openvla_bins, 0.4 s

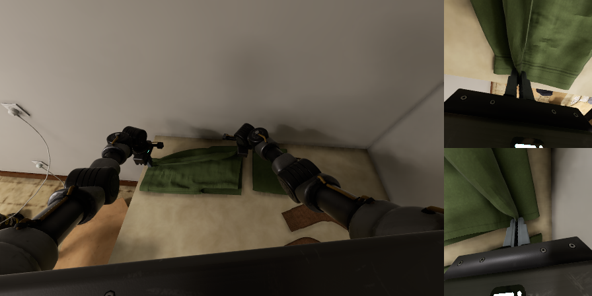R 100 19 955, 1 36 93, 7 -93 35, 3. L -358 79 913, 0 61 79, -8 79 -61, 6. Base. Head -5 55. Camera 1629, 0 -57 -82

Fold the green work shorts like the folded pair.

127 122 128 133 128 128 88 129 122 129 133 129 128 98 128 128 128 128 128
